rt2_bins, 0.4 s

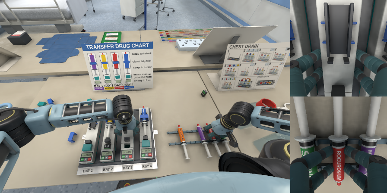R 240 -403 28, 0 0 -100, 17 99 0, 14, tips 18 -15 129, 19 15 130, -19 15 130, -19 -15 129. L 352 16 58, 2 4 -100, -17 -98 -4, 50, tips 19 33 130, 19 -33 131, -19 -33 131, -19 33 131. Base. Camera 126 -19 611, 59 -14 -79, -24 -97 0

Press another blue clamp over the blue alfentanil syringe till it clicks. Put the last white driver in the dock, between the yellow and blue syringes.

0 128 128 128 128 128 128 254 128 128 128 128 128 128 128 128 128 128 128 128 128 129 126 125 130 128 176 128 128 128 128 128 128 128 128 128 128 128 128 128 128 128
